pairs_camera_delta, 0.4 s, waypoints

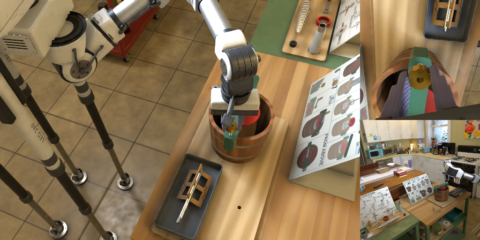R 135 14 895, 5 59 80, -100 -2 8, 27. Camera 987, -5 -59 -81

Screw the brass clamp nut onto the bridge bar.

position x=+1 y=+15 z=+20 rotation rx=-0.1 ry=+0.0 rz=+0.0 grip=-27
